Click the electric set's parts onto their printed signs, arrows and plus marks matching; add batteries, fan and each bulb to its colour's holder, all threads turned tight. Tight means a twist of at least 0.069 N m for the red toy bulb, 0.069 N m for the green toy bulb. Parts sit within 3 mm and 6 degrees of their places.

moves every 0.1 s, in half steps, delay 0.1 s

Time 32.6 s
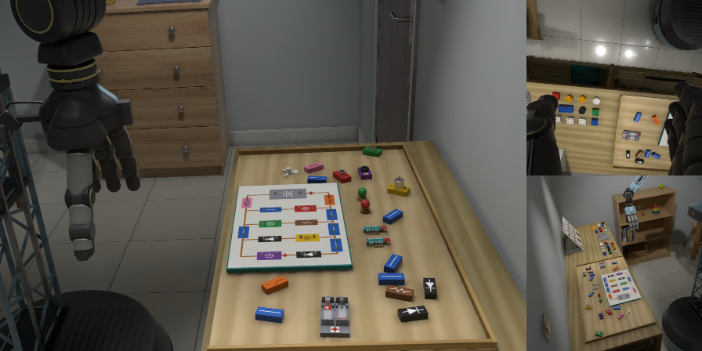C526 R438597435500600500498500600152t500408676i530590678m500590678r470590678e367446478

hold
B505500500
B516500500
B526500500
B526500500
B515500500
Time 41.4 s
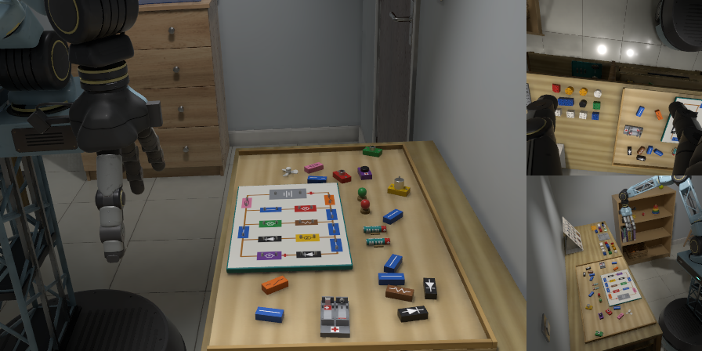C526 R447598434500600498497502600152t500407676i530624657m500590678r470624657e363494507

R490516478489492505500
R491518473487490505500
R491520471485488506500
R490522469485486508500e516498504
R489522466484484508500e520498505
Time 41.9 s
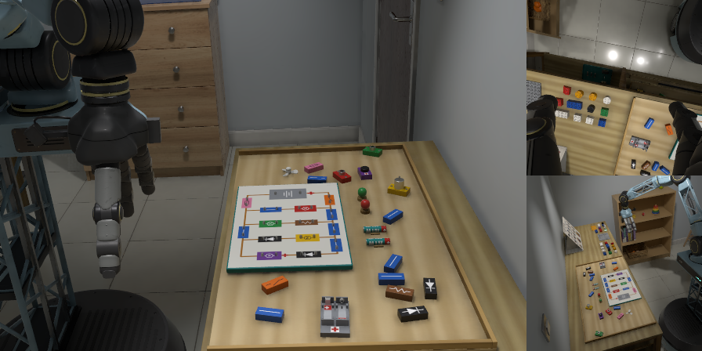C526 R445602428496599487488512599152t500407676i530624657m500590678r470624657e365494506

R491522463480482511500e518498506
R488520462478478512500e517496504
R490520459478476512500e520496505
R491520457478474512500e520496505
R494518458479470514500e522498505
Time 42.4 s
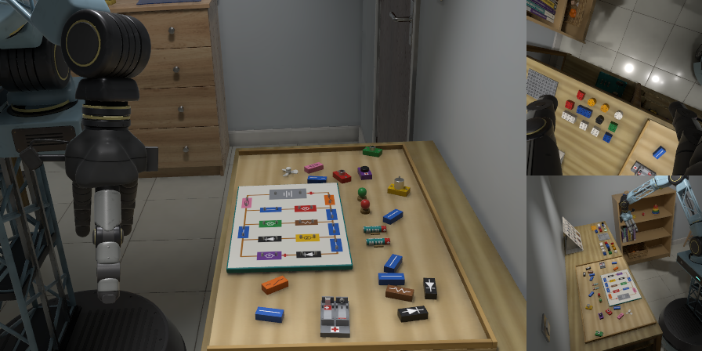C526 R442608417490595470469526591152t500407676i530624657m500590678r470624657e370494507

R495516458477468514500e522496507
R498516461477466516500e525496508
R503516462479462516500e527496508
R508514467480458518500e527494508
R509514471480458518500e525494508
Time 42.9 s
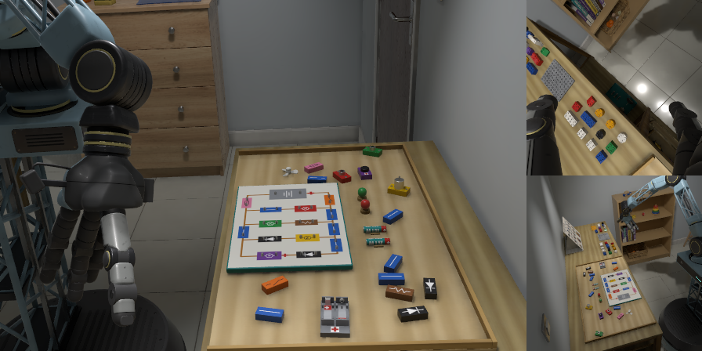C526 R442614404492584447436536568152t500407676i530624657m500590678r470624657e377493508

R513516478482456519500e527496510
R514518484485452520500e527496510
R516520492487450522500e528496512
R518522499489450521500e528496512
R522524507489448521500e528496512
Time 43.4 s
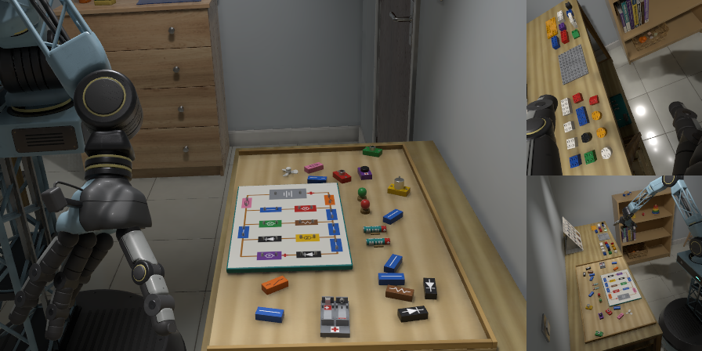C526 R446618400502576435410530533152t500407676i530624657m500590678r470624657e382493510

R530522513493446520500e525496510
R554514517494446516500e525498510
R587500519495444505500e527500508
R616488526498444499500e524500506
R625480536500444498500e524502504
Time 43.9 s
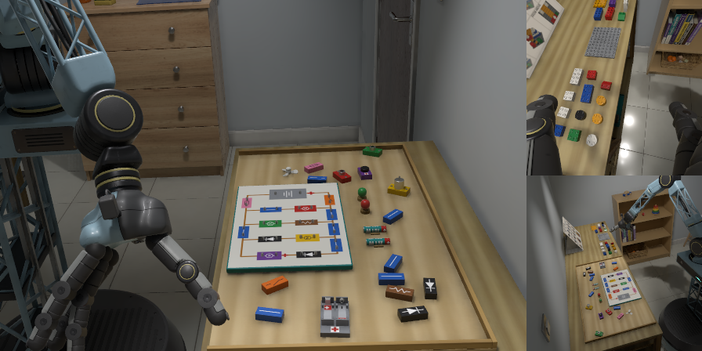C526 R462622404527572436404516477152t500407676i530624657m500590678r470624657e391492513

R623480545501444498500e522504505
R615482553502444500500e521506503
R602488559503444503500e523506502
R590492564504446507500e523508500
R580498564507450511500e527510501
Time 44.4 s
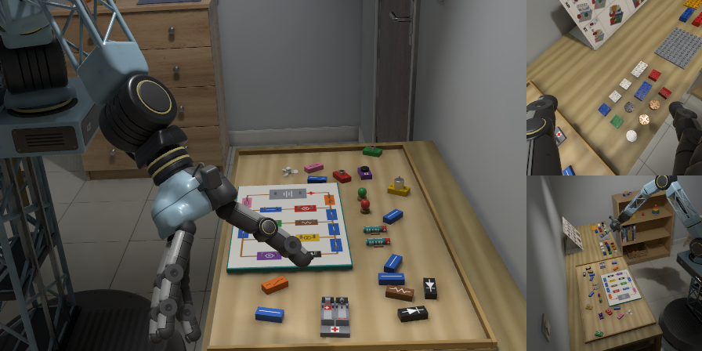C526 R493618418553574459428514433152t500407676i530624657m500590678r470624657e399493515

R572500562505452513500e533512502
R562502558504452516500
R549506554504456517500
R540506552505460519500
R529506548503462522500e539514507
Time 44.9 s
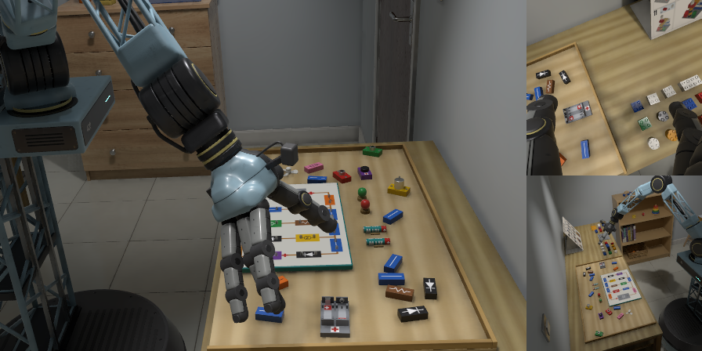C526 R509619435554583485461509408152t500407676i530624657m500590678r470624657e410497518

R520506545502464524500e534514506
R509508537500468525500e535514508
R504506532500472525500e536512512
R501502529500474525500e536512512
R495500522500476525500e534512510
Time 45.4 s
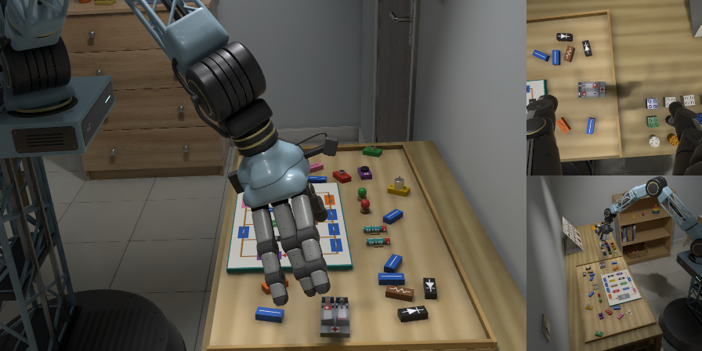C526 R512621446536593500489504401152t500407676i530624657m500590678r470624657e419500520

R492500518498480525500e532512511
R491496515498482525500e530510511
R490494511498484523500e528510512
R492494508497488519500e523508511
R491494506498490517500
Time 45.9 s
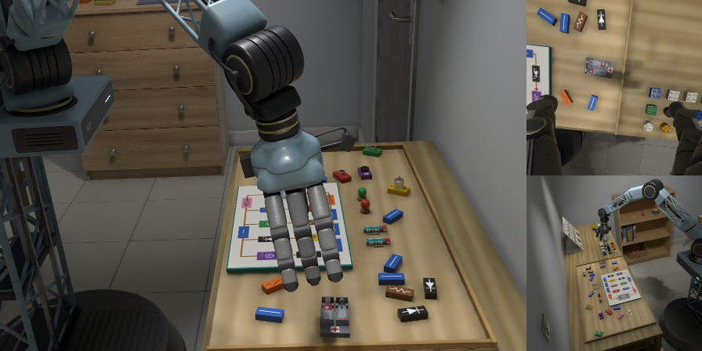C526 R510621450517599502505502400152t500407676i530624657m500590678r470624657e425502522

R491492504498490517500
R492494502498492515500
R495494503497494511500
R494494501498496509500
R496494501500496506500
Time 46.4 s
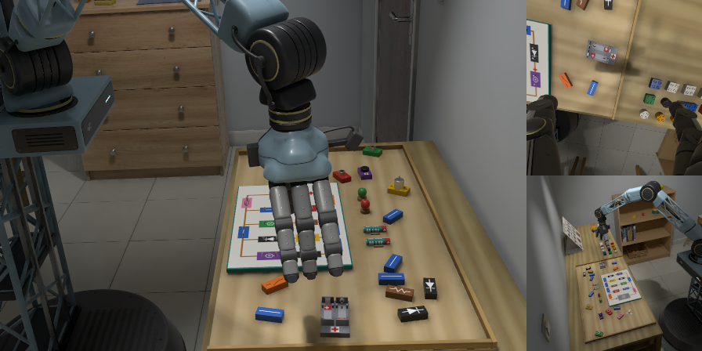C526 R507619451503600501512500401152t500407676i530624657m500590678r470624657e429503525

R499500502499498504500
hold
R500498500
hold
hold
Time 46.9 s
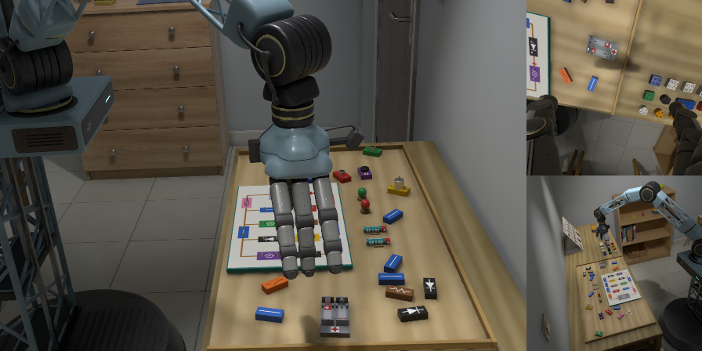C526 R507618452500600500514500401152t500407676i530624657m500590678r470624657e430504526

R511488503t500502500m500498500
R524478506t500505500m500495500
R542478510t500508500m500492500
R557486512t500510500m500491500
R572492517t500510500m500490500
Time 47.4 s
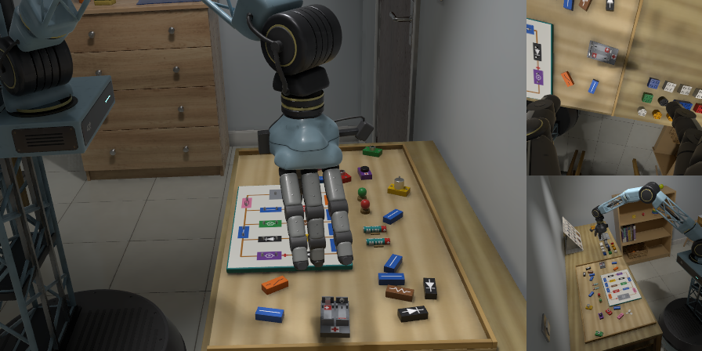C526 R513615453500600500514500401145t500414676i530624657m500583679r470624657e434506527

R581498519t500509499m500490499
R585500520t500507499m500490499
R587504519t500506500m500490500
R585516520t500506500m500490500
R579530517t500507500m500489500
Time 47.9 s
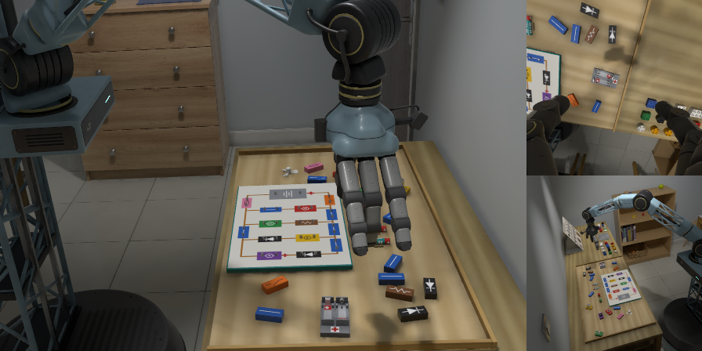C526 R533614458500600500514500401119t500425676i530624657m500568678r470624657e445517527

R570546515t500508500m500489500
R564554515t500508500m500489500
R553566513t500509500m500488500
R544574510t500509500m500488500
R531580507t500509499m500488500
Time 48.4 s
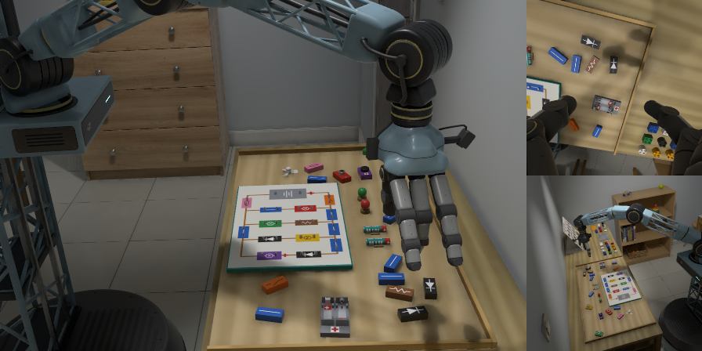C526 R551626462499600500514500401092t500436676i530624657m500551678r470624657e458536527

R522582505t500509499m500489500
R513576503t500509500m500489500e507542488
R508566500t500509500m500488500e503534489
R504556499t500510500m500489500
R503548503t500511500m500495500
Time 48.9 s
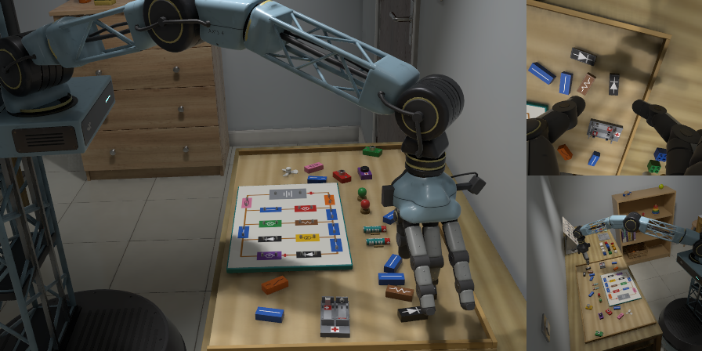C526 R557647463500600500514500401062t500448676i530624657m500534678r470624657e463551525

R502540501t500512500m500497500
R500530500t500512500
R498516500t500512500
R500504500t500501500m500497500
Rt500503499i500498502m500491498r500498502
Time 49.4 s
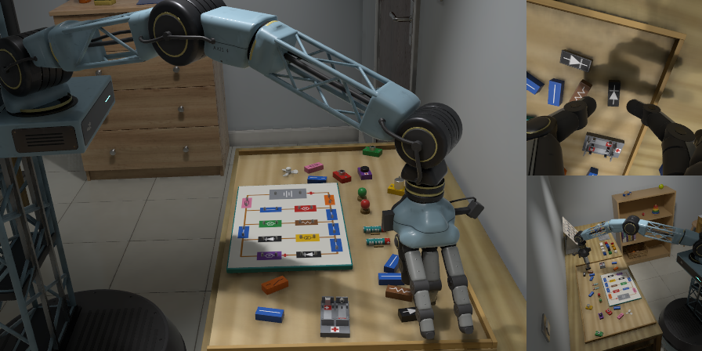C526 R557657464500600500514500401038t500466676i530624657m500527678r470624657e464556524

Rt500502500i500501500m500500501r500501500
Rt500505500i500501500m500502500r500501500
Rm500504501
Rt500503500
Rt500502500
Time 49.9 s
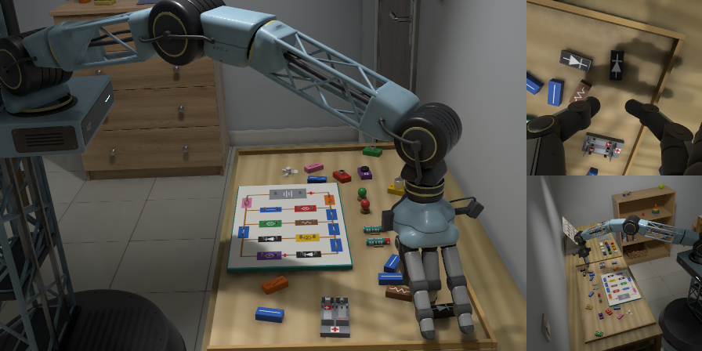C526 R557657464500600500514500401034t500469676i530625657m500526678r470625657e464556524

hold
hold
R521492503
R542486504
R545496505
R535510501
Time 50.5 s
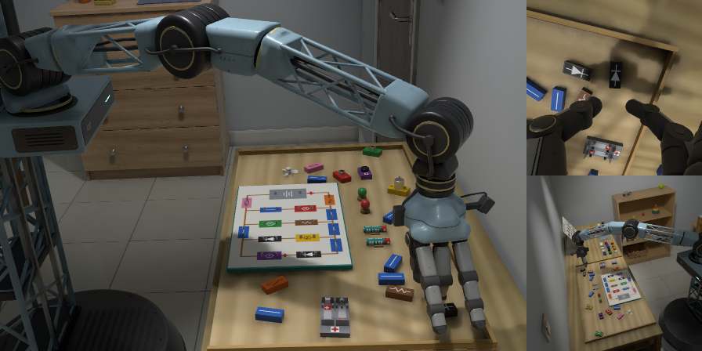C526 R563655464500600500514500401032t500471676i530625657m500526678r470625657e466562525

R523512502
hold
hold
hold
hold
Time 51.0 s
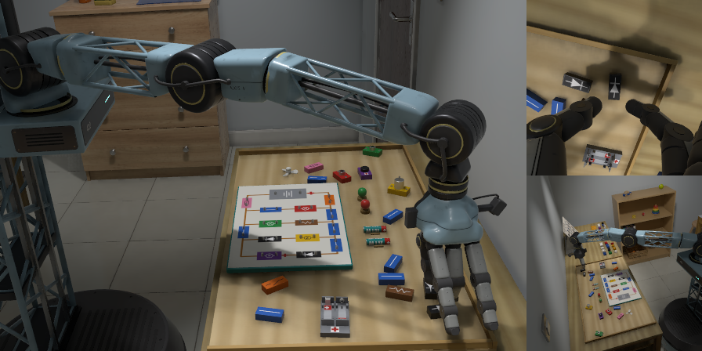C526 R566656465500600500514500401032t500471676i530625657m500526678r470625657e469579526

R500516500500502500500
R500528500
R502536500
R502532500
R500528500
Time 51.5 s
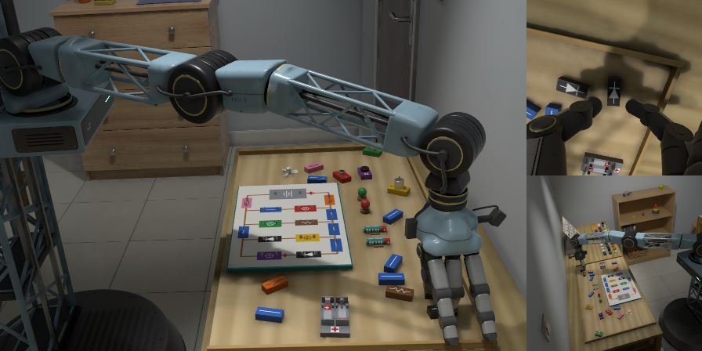C526 R567662465500600500513500401032t500471676i530625657m500526678r470625657e469584526

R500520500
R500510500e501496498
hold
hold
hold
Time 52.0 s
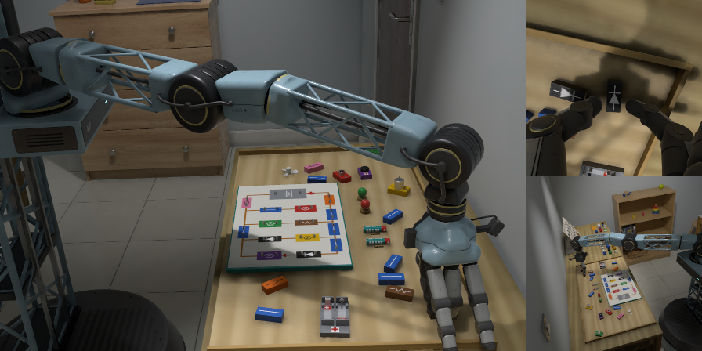C526 R567666464500600500513500401032t500471676i530625657m500526678r470625657e469589526

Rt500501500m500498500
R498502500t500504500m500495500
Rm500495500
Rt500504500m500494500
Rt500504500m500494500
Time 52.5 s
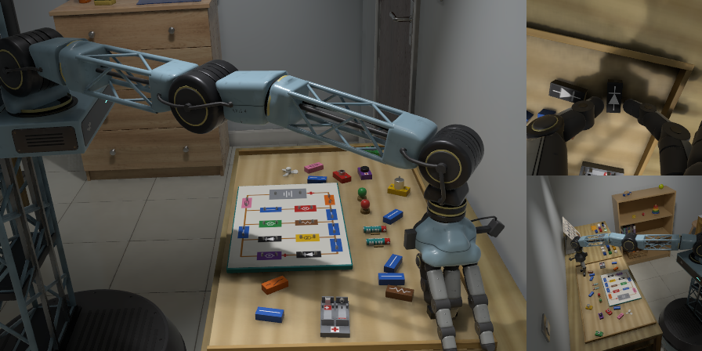C526 R567666465500600500513500401025t500474676i530625657m500522678r470625657e469589526

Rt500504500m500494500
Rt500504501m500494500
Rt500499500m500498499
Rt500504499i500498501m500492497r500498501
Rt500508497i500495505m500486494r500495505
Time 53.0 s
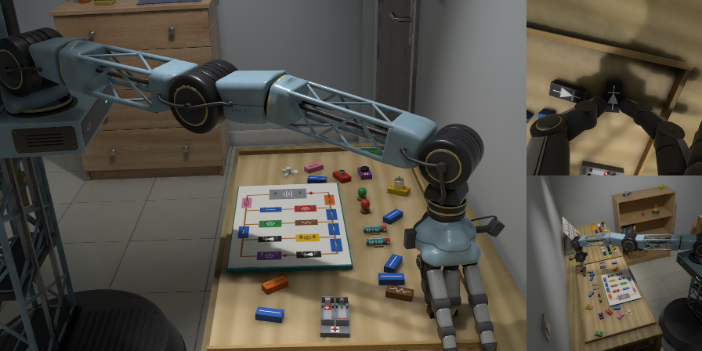C526 R567666464500600500513500401017t500476676i530624658m500516678r470624658e469589526

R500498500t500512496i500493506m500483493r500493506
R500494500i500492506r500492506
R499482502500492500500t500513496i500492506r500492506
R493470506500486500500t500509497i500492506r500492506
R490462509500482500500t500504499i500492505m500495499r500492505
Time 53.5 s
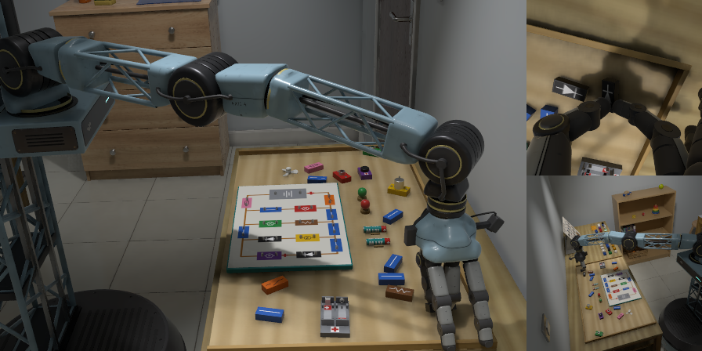C526 R566664465500600500517500401001t500483674i530614665m500508675r470614665e469585526

R483468515500476498500i500492505m500494498r500492505
R477480522500472500500t500506498i500494504m500492497r500494504
R472482528500472500500i500493504m500491496r500493504
R474484527500472500500t500508497m500490496
R471486526500470500500m500489495
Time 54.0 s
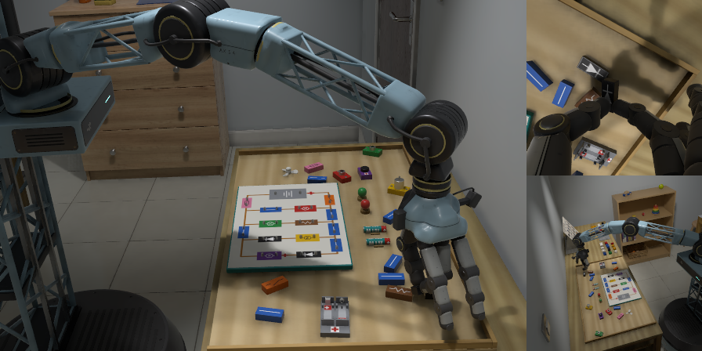C526 R561657470500600500539500408001t500482675i530603673m500507675r470603673e466558527

R465488534502460500500i500496502r500496502
R454492545502446500500i500495502r500495502
R445496551500434500500
R440498556500424502500i500496501r500496501
R437498561500416502500
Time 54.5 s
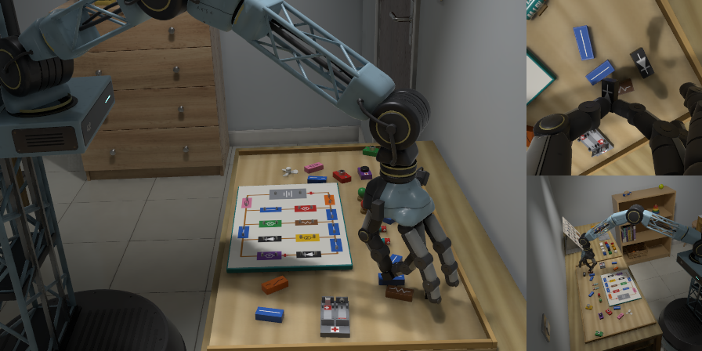C526 R549656481501600499578499437001t500482675i530596675m500507675r470596676e458536528

R435498560502414501500
R437498559502414501500
R438500557502412501500
R439500559502412501500
R438498557500412500500
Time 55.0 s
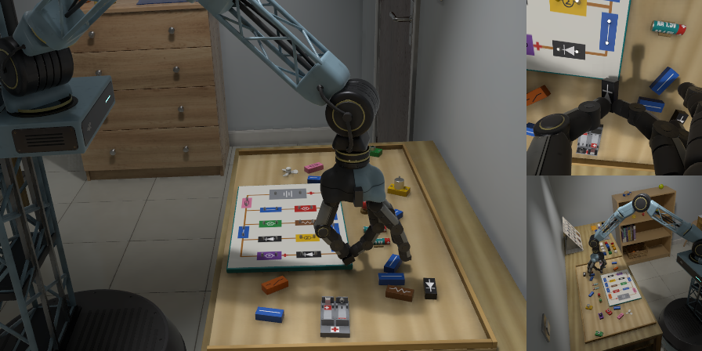C526 R530656498501600500598500521001t500482675i530594676m500507675r470594676e443515526

R439498559500412500500
R435500562502414501500e450466482
R433500562502414501500e450470482
R429500563500412502500e451468488
R427500570500414502500
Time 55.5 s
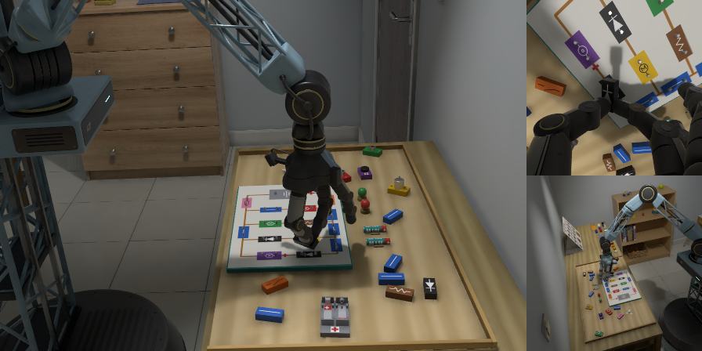C526 R514656512501600500558500582001t500482675i530594676m500507675r470594676e432507524

R430502567502424501500
R437506559502438501500
R457518542502458501500
R475526523500476502500
R492522508
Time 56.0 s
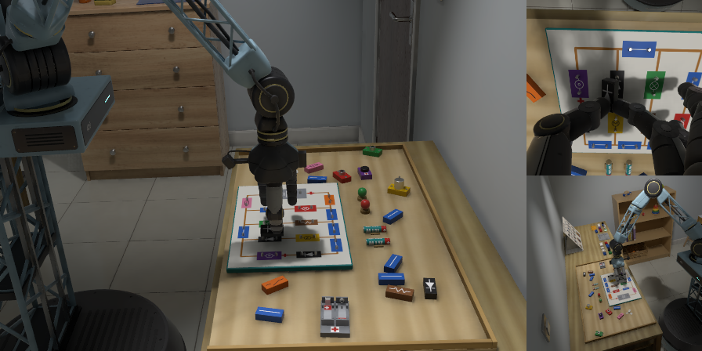C526 R499658527501600500504500600001t500482675i530594676m500507675r470594676e424500523

R497508503
R500500500502500500500
hold
hold
R503500497
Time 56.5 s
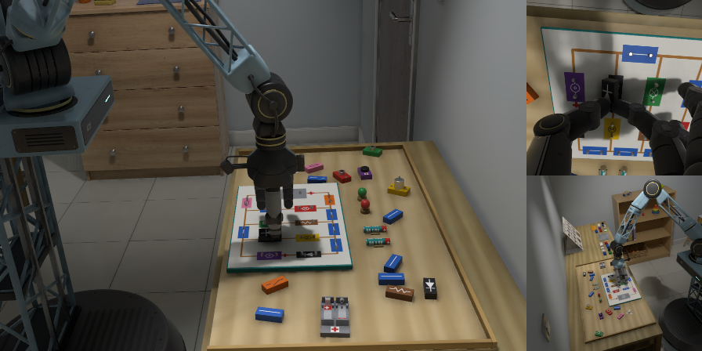C526 R498660528500600501501499600001t500482675i530594676m500507675r470594676e424502522

R508500492
R515500486
R523498484
R527500485
R530502486
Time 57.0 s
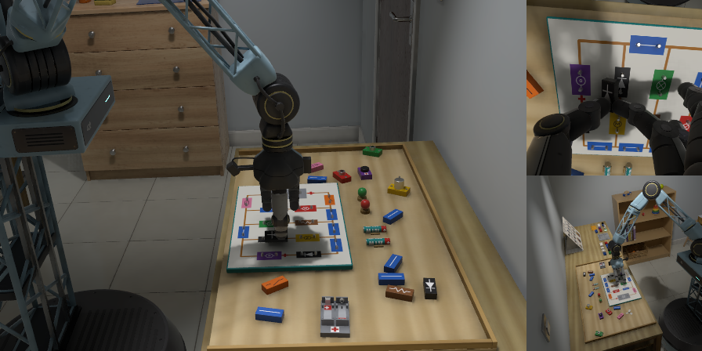C526 R502660525500600501501499600001t500482675i530594676m500507675r470594676e425504520

R526506489
R519506493
R509506496
R503506497
hold
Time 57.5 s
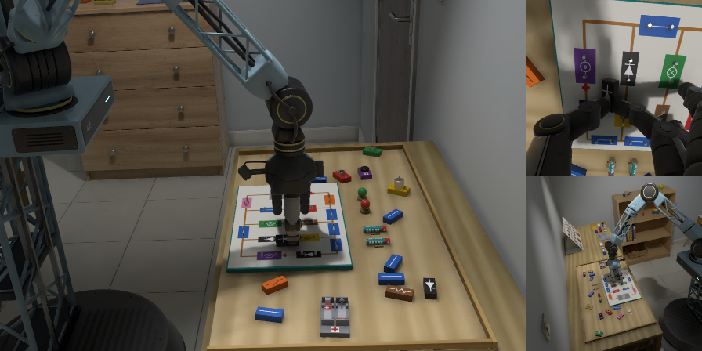C526 R507661523500600501501499600001t500483675i530594676m500507675r470594676e428507519

hold
Rt500506497i500503499m500492496r500503499
Rt500499500i500512494m500503500r500512494
Rt500491501i500522488m500515502r500522488
Rt500488502i500519489m500519503r500519489
R500502500t500487502i500516489m500517503r500516489
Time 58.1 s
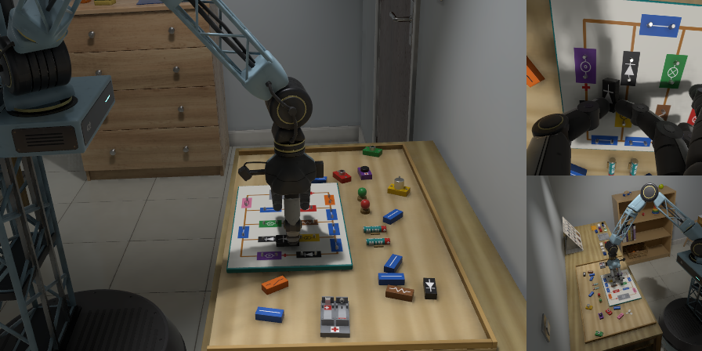C526 R507662523500600501501499600012t500479675i530611668m500515676r470611668e428507519

Rt500490501i500511491m500509501r500511491
Rt500497500m500503500
hold
hold
Rt500501500
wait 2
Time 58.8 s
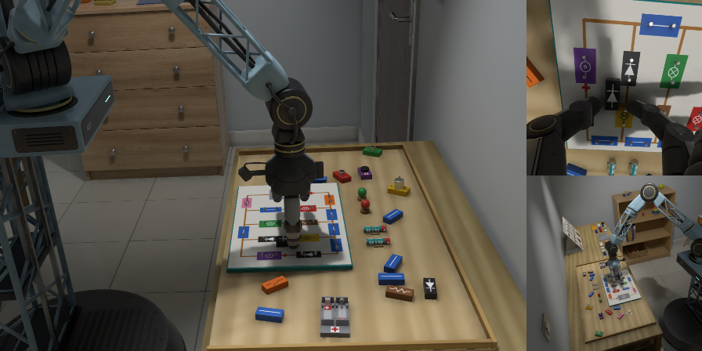C526 R507662523500600501501499600033t500470676i530625657m500527678r470625657e428508519

R500496500
R498492500
R494490500
R487490499
R485492500
R488492501
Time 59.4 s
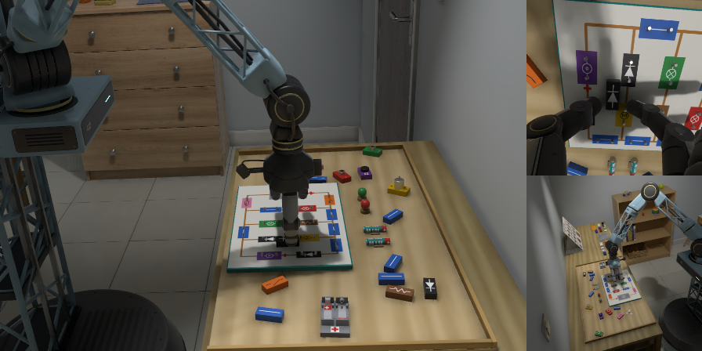C526 R506660522500600501501499600033t500470676i530625657m500527678r470625657e427506519

R494494501
R498496500
hold
hold
R500512500t500504500m500497500
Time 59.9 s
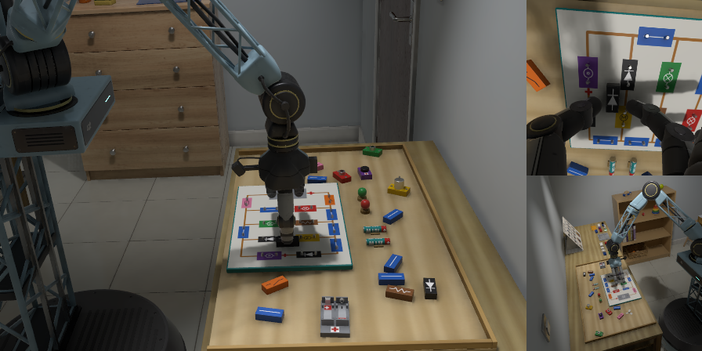C526 R504659522500600501501499600033t500470676i530625657m500527678r470625657e425505520

R500522498t500505500m500495500
R500526498t500505500
R500520498t500505500m500495500
R500514500t500505500m500495500
Rt500505500m500495500
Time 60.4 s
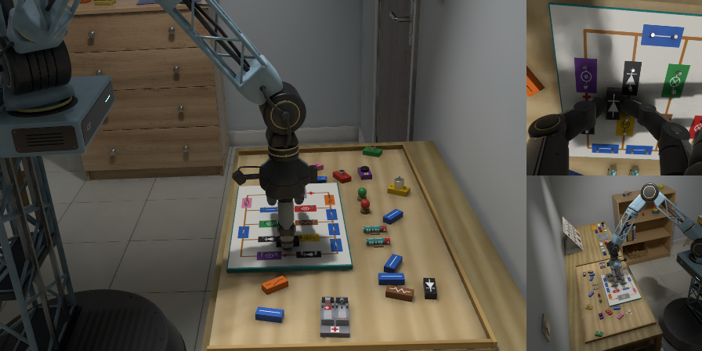C526 R504664522500600501501499600021t500476676i530625657m500521678r470625657e427507519

R500504502t500505500m500495500
Rt500503499i500499501m500496499r500499501
R499504502500498500500t500507497i500494505m500490495r500495505
Rt500511496i500493506m500483493r500493506
R499502502500500500500t500511496i500492506m500484493r500492506
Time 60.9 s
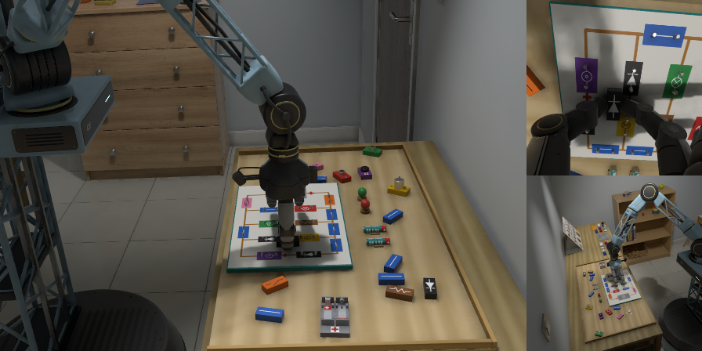C526 R504664522500600500501500600016t500478676i530622660m500518678r470623659e428507519

R497484503t500511496i500492506m500484494r500491507e487492497
R489468507i500492506r500494504
R470468518500502500500t500511496i500492505r500497502
R454484530i500492505
R460504529i500492505r500502499
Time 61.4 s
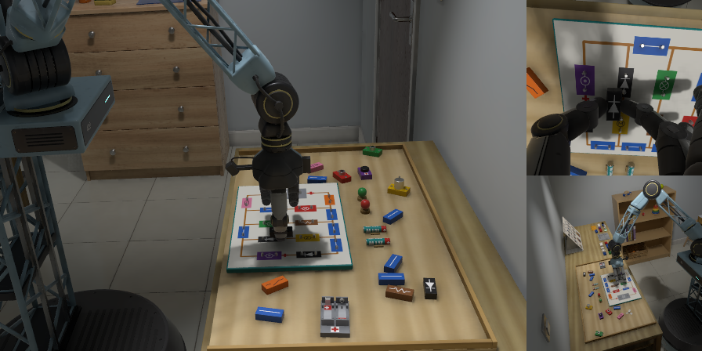C526 R498659526501600499502501600015t500479676i530608669m500518677r470606672e423501522

R475512517502502500500i500492505
R489512507i500492505
hold
hold
hold
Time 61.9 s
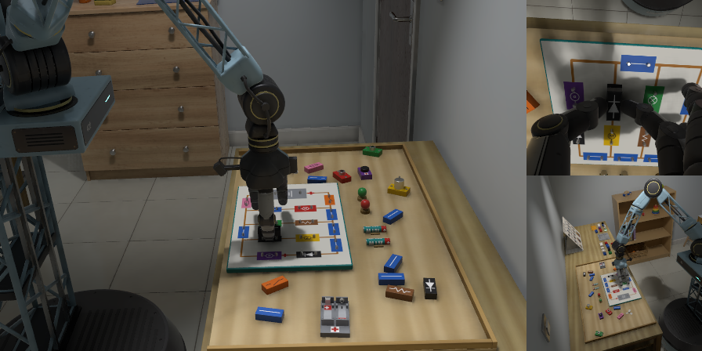C526 R495661528501600500502500600015t500479676i530598675m500518677r470608670e423500522

R498502500
R496504501
R498508500
R500508502
R500510502
R500512500
